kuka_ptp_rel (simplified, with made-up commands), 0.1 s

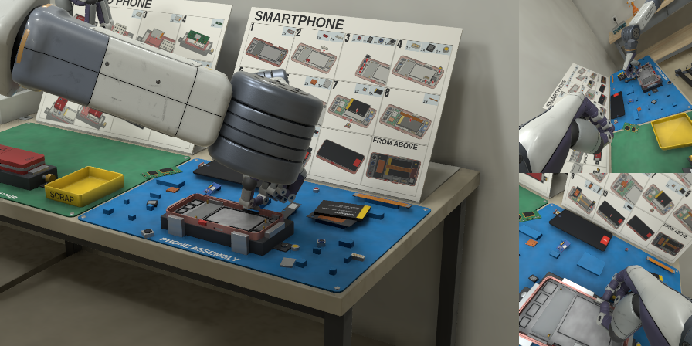R joints 22 70 -37 101 62 -55 45, 502 -395 28, -15 28 -95, 94 -24 -22, 0, tips 18 37 106, 20 54 108, 7 45 65, -10 42 57, -22 41 52. L joints 75 5 -48 44 -88 81 123, 664 -38 228, -5 -20 -98, -3 98 -20, 0, tips 14 -39 123, 22 -48 125, 4 -49 124, -12 -51 122, -28 -53 110. Torso joints 726. Base. Camera -652 -806 561, 88 31 -36, 32 -95 -1

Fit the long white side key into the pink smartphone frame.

R: PTP_REL {A1 -0.09, A2 -0.02, A3 -0.02, A4 -0.05, A5 -0.05, A6 0.12, A7 -0.01}
